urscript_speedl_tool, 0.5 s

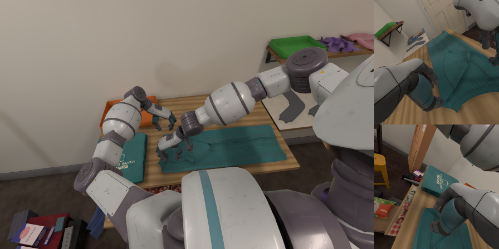R -131 780 556, 1 100 1, -99 1 12, 38, tips 21 29 153, 30 87 154, 6 87 155. L -177 777 761, -2 100 1, -99 -2 -13, 38, tips 22 -29 153, 30 -87 155, 6 -87 154. Base. Camera 1660, -5 71 71, 100 6 0

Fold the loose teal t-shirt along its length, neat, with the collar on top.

speedl(in_tool([0.010, 0.037, 0.022, -0.01, 0.00, -0.36]), a=5) # right
rq_move(174) # right
set_thumb([0.000, 0.000, 0.000]) # right
set_index([0.000, 0.000, 0.000]) # right
set_middle([0.000, 0.000, 0.000]) # right
speedl(in_tool([-0.004, 0.000, 0.022, 0.00, -0.01, 0.08]), a=5) # left
rq_move(172) # left
set_thumb([0.000, 0.000, 0.000]) # left
set_index([0.000, 0.000, 0.000]) # left
set_middle([0.000, 0.000, 0.000]) # left
set_base([0.000, 0.000, 0.000])
